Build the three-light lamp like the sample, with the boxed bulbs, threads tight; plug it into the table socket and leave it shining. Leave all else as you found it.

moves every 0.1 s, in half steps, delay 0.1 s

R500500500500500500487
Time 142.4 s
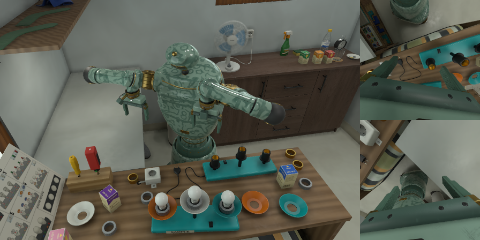C538 R437692502501600500408501539110e377650542 L522687468500600500592500461110e590653452

R498512470500514500500 L501500502
R496530421500534500479
R497540389500546500500
R496540378498550501487
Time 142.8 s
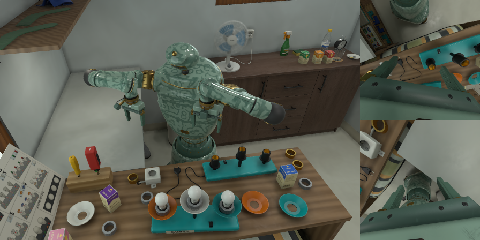C538 R436697488501600500418501558084e380652533 L523687468500600500592500461110e590653452

R494538378498550501500
R495538379498550501496 L501498502
R495542379496550502500
R495544379496550502500
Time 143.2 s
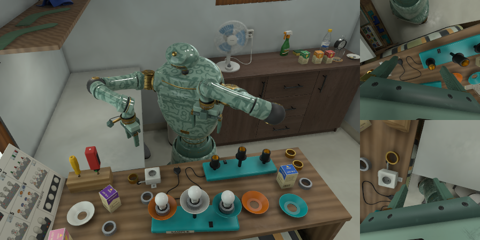C538 R435706461500600501446500584067e389656517 L523687468500600500592500461110e590653452

R495552384498550501500
R497564392498550501500
R498570420496542502500
R498566461496528502500
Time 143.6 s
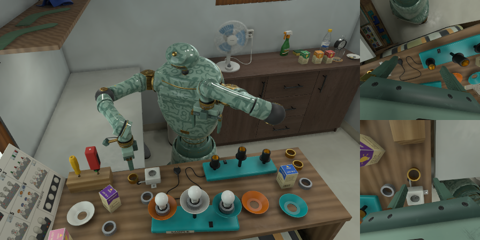C538 R435720439500600501478499598067e402665504 L523687467500600500592500461110e590653452

R500544487496514502500
R501518497
hold
hold
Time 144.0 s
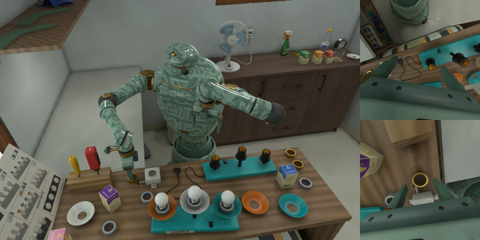C538 R435726438499600500484500599067e403668503 L523687468500600500592500461110e590653452

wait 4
R501496502
hold
hold
R500504500499500498492
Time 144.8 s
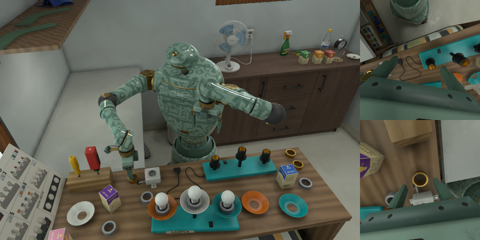C538 R435725438499600500484500599067e403668503 L523687468500600500592500461110e590653452

R503534501
R505560502
R504552503502500499500
R501528502
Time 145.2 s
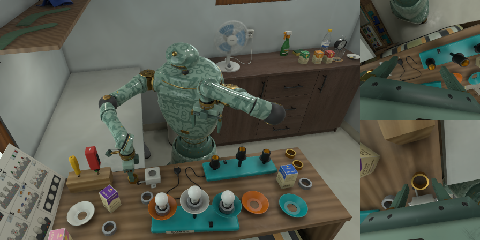C538 R435734438500600500484500599059e403674502 L523687468500600500592500461110e590653452

R501510502
hold
hold
R500500500500500500484
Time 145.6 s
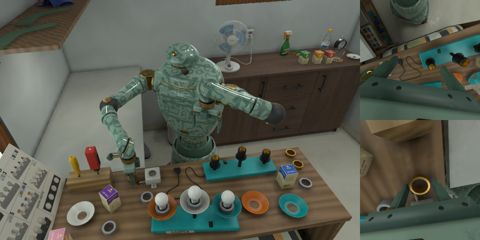C538 R435736438501600500484500599059e403675502 L523687468500600500592500461110e590653452

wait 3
R501498502500500500495
hold
hold
R501454502498496501500e496482502 L501516459500500500460
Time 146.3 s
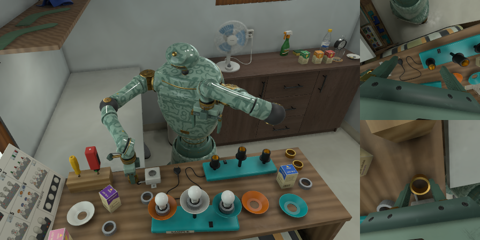C538 R435736438501600501484500599047e403675502 L523687468500600500592500461110e590653452

R504412507498490501500 L500536421500500500460
R515398526500474500500 L501546436500500500475
R526402547502460499500 L502544472498500501500
R535408565503454501500 L499526494
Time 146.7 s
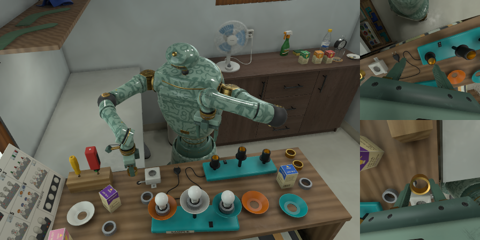C538 R437719441500600499470501596047e400663505 L523695456500600501592500461067e594658452

R542416573503452501500
R544422578502450499500
R546428582502452499500
R548434586502452499500 L501498502
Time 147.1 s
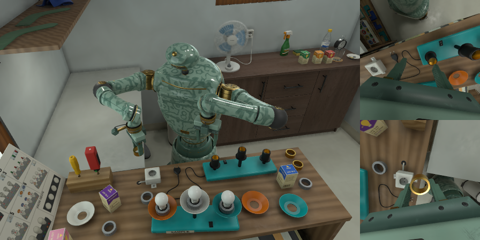C538 R446701457500600499438501579047e397651511 L523697455500600500592500461067e594659452

R552440588503452501500
R553456592503452501500e501476511
R553476590502454499500
R534508563502466499500
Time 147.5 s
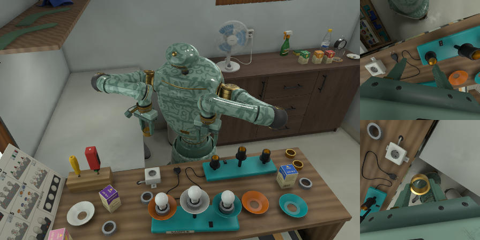C538 R457690476500600499414500552047e396645514 L523697455500600500592500461067e594659452

R515532530502480499500
R505528511502490499500
hold
hold
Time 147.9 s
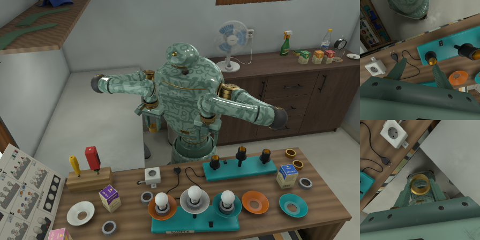C538 R460694483500600500408500540047e396648514 L523697455500600500592500461067e594659452

hold
hold
B501502506
B504505516
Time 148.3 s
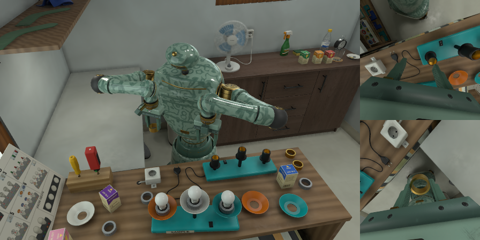C538 R461694482500600499408500539047e396648513 L524697455500600499592500461067e595659452

B507508528
R504500498 B509512540
B511515550
B513518558
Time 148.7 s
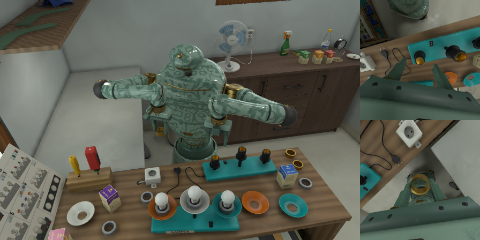C538 R475694471500600500404500528047e407648494 L540697452500600499596500472067e611659457

B515520565
B516521570
B516523574
B517524577
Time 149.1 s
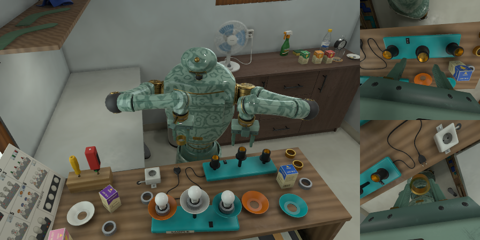C538 R503694455500600500400500507047e432648464 L571697450500600500600500493067e639659470

B517524577
B516523576
B516522572
B515521567
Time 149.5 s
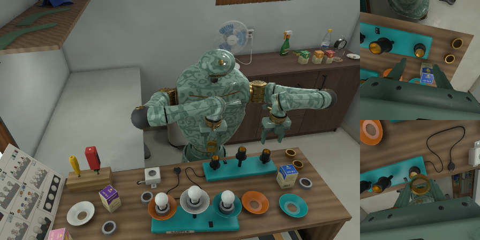C538 R537694446500600500401500484047e465648437 L604697456500600500599500516067e666659491

B513519560
B512516551
B510512542
B507509532
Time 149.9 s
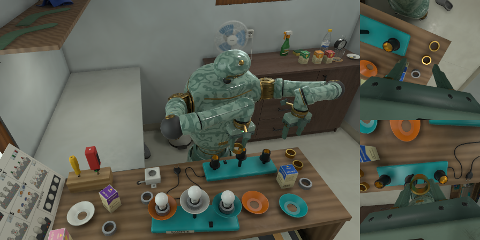C538 R562694444500600500405500469047e492648424 L626697465500600500595500532067e681659510

B504506520
B502503509
hold
hold
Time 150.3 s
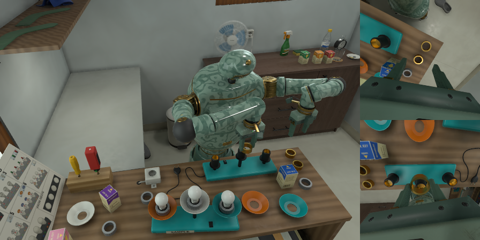C538 R567694444500600500406500465047e499648421 L631697468500600500594500535067e685659514

hold
hold
R470486499500534500500 L507538470500502500500
R446476496500566500500 L514578439500506500500
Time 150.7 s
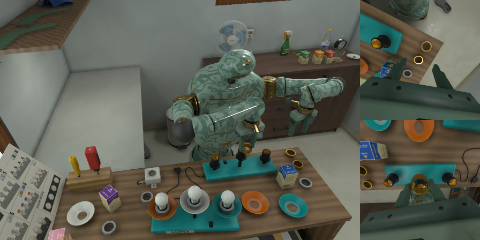C538 R565693444500600500403500475047e496648422 L632700465500600500594500535067e684660513

R453494495500556500500 L515596432500506500500
R474516498501534502500 L513598442498506501500
R491516500501516502500 L509584464498506501500
L503562485
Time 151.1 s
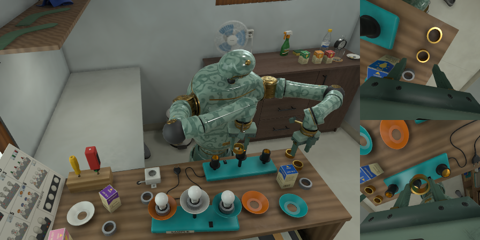C538 R558694443500600500400500505047e490650421 L634721453500600501595500530067e683670508

L501532497
hold
hold
hold
hold
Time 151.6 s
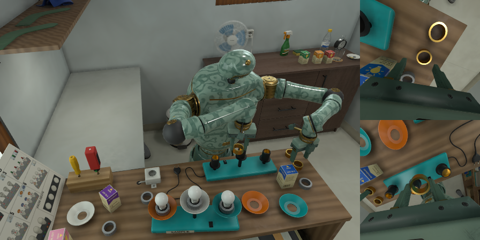C538 R558694443500600500400500505047e490650421 L634725453500600500595500530067e683672508

hold
hold
L498498501
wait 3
L509528509500500500492
L519556515500500500491
L515556512
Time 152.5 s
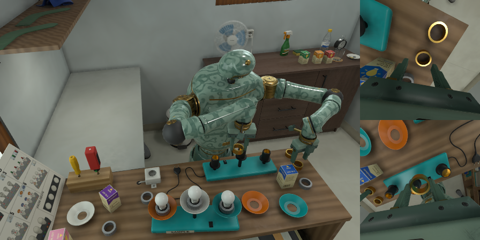C538 R558694443500600500400500505047e490650421 L636731454500600500595500530058e684675510

L505542504
R498500501 L500524500
L500512500
L501504502
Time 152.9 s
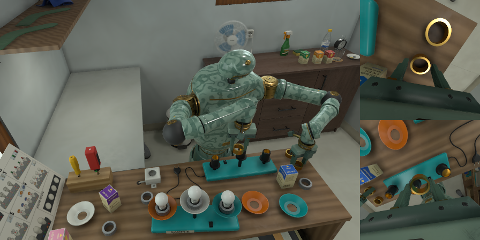C538 R558694443500600500400500505047e490650421 L637737455500600500595500530058e684678511

hold
hold
L498498501500500500485
hold
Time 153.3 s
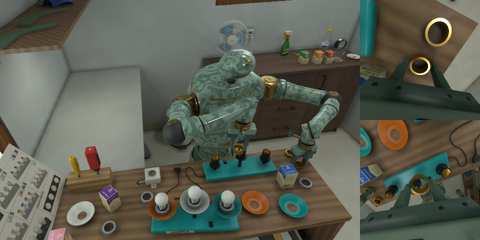C538 R558694443500600500400500505047e490650421 L637738455500600500595500530048e684678511

hold
hold
L500498500500500500493
L501498502500500500504
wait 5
L498458501
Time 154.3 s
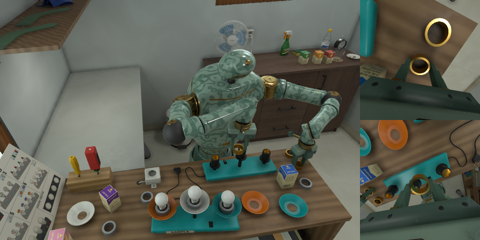C538 R558694443500600500400500505047e490650421 L637737455500600500595500530048e685678511

L494416501
L478400500
L459402499502500499500
L441408494
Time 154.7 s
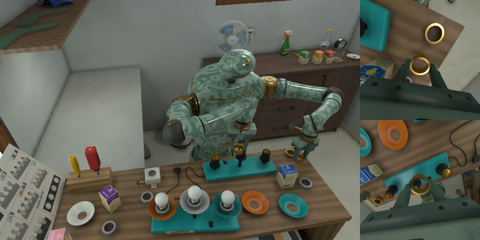C538 R558694443500600500400500505047e490650421 L634720455500600500595500530048e683668507

L429414493
L422422493500498500500
L418432493e452468437
L410454492
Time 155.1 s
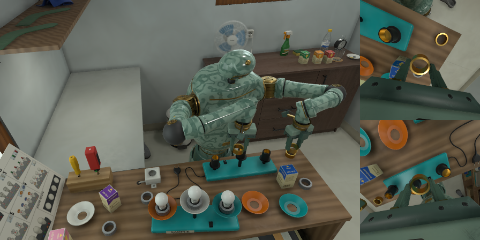C538 R558694443500600500400500505047e490650421 L618702453501600500595499531048e674659494

L410478492500500500500
L441510494
L475532499
L496528500
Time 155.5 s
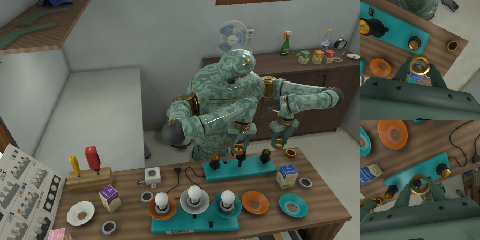C538 R558694443500600500400500505047e490650421 L603700451501600500595499531048e666659484

hold
hold
hold
hold
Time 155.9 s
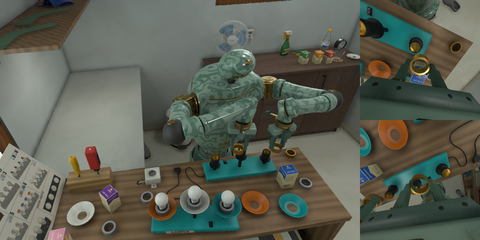C538 R558694443500600500400500505047e490650421 L602703451500600500595500531048e666660484

R521508528
R540516552499498498500
R537520546
R522522529
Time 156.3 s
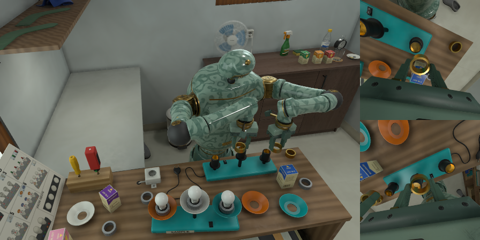C538 R563697450500600500400500504047e499651420 L603703451500600500595500531048e666660484

R507524514
R501526506
R501528502
R500532500
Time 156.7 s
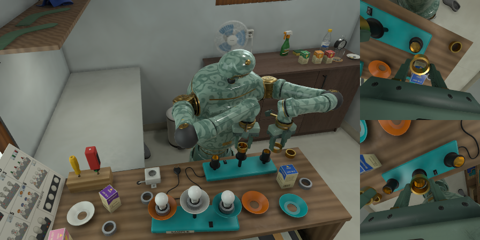C538 R565702452501600500400501504047e501655420 L603703451500600500595500531048e666660484

R498534501
R498534501
R498528501
R498520501
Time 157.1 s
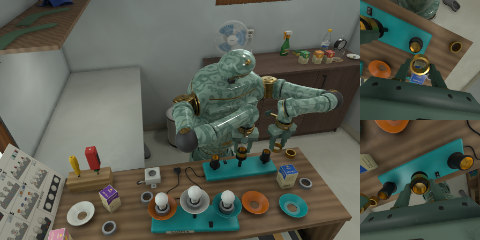C538 R565710452501600500400501504047e501659419 L603703451500600500595500531048e666660484

R498510501
hold
hold
R498498501500500500511
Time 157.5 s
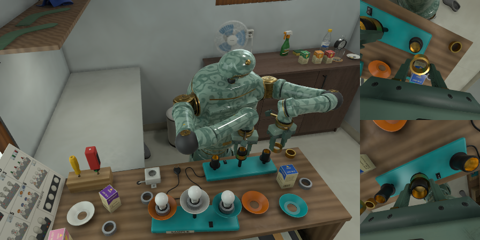C538 R565712452501600500400501504047e501660419 L603703451500600500595500531048e666660484

hold
hold
hold
R501480502e503496501
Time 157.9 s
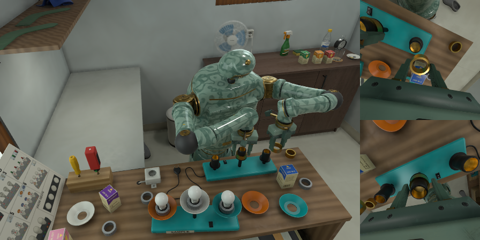C538 R565712452501600500400501504058e501660419 L603703451500600500595500531048e666660484

R501446502
R496424500
R487418497
R468430489
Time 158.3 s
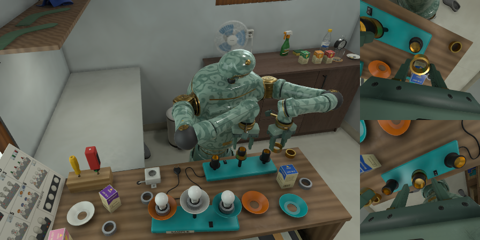C538 R564697452501600500400501504058e499652420 L603702451500600500595500531048e666660484

R439456477
R426476475
R438484480
R462490488
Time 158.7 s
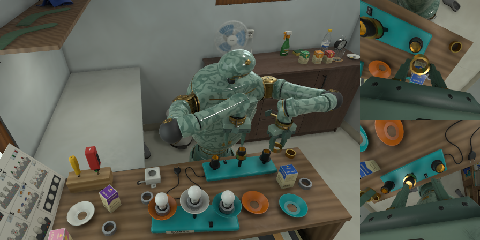C538 R551690447501600500400501504058e483649423 L602703451500600500595500531048e666660484

R485496497
hold
hold
hold
R500498500
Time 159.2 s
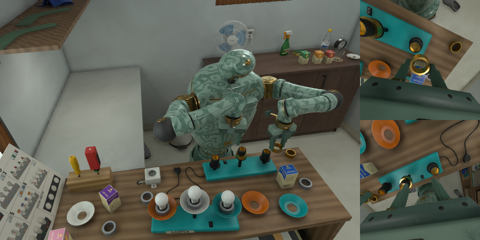C538 R549690446501600500400501504058e481649423 L603703451500600500595500531048e666660484

hold
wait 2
L477514521
L456528536
L461530529
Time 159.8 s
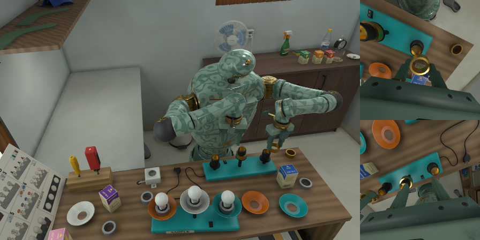C538 R549690446501600500400501504058e481648423 L598706454500600500595500531048e664662482

L480528514
L495526507
L499526503e501524497
L500528500
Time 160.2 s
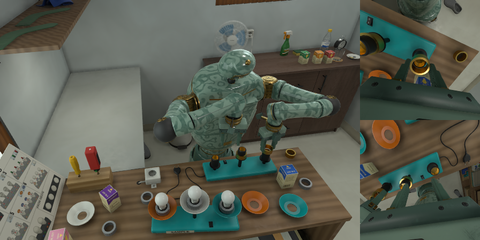C538 R549690446501600500400501504058e481649423 L595712456500600500595500531048e663667480

L500530500
L501532502
L501534502
L500526500
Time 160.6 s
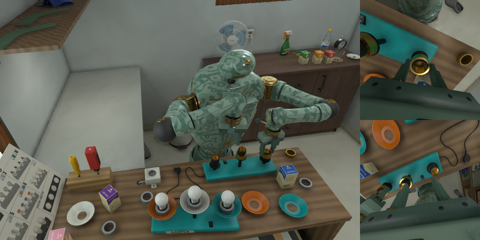C538 R549690446501600500400501504058e481649423 L595719456500600500595500531048e664671480

L500518500
L499510503
hold
L500498500
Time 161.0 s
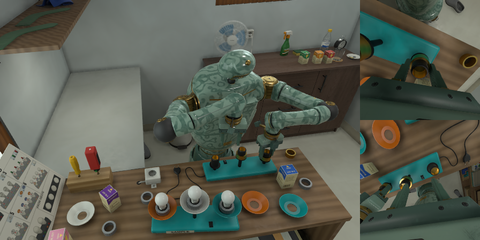C538 R549690446501600500400501504058e481649423 L595722456500600500595500531048e664673480

hold
hold
hold
L501498502500498500510
hold
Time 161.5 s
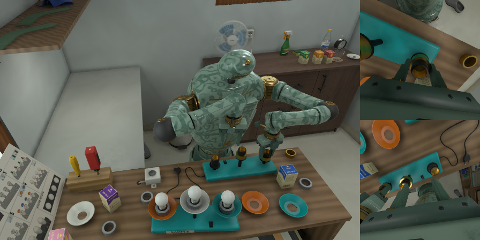C538 R549690446501600500400501504058e481649423 L595722456500600500595500531050e664673481

L498500501
L498500501
R497490477500516500500 L498474501
R492472432500546500500 L501428502
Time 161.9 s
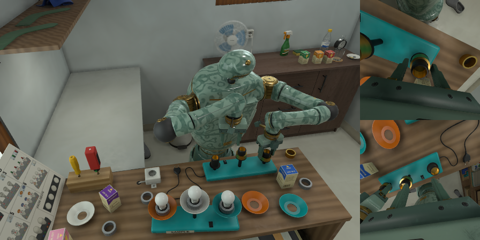C538 R549690445501600500400501505058e480648424 L595721456500600500595500532058e664671480

R484458403500568500500 L499418503e496452500
R476454396498576501500 L498446501e495474498
R465454401498576501500 L500476500e497488499
R447452410498576501500
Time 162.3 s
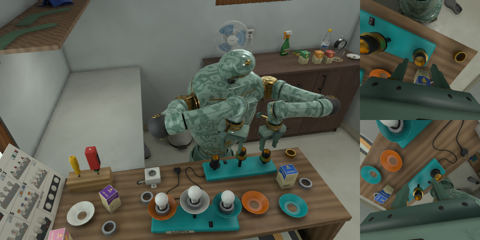C538 R545681425500600500415500552058e474645427 L595708456500600500595500532058e663664480

R424454438498576501500
R402462471497576499500
R393474505498576501500
R393486537498574501500
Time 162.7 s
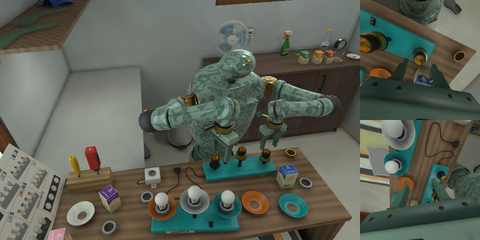C538 R527672413501600500457500590058e460644434 L595707456500600500595500532058e663664480

R408494549498566501500 L499498503
R431498546499552503500
R439506508495546503493
R432516454488548504500
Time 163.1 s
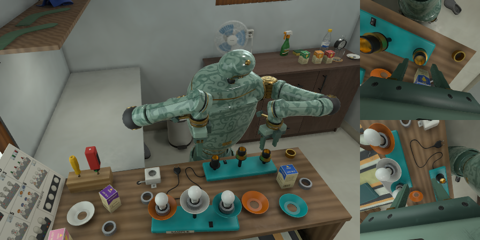C538 R509671421500600498501502600054e446648443 L595707456500600500595500532058e663664480

R421520419482550505493
R413522409480552506500
R409524414479554508494
R405524418480554513500
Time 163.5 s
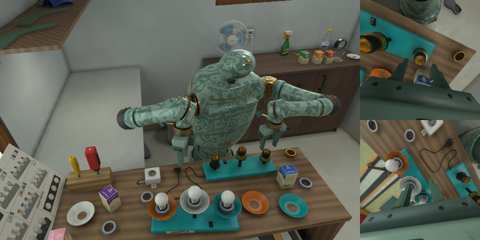C538 R492676404495599487539513591038e440653448 L595707456500600500595500532058e663664480

R400526423480552514493
R398526426483552515500
R396528432484554517493e496506505
R394530437485554519500e500500500
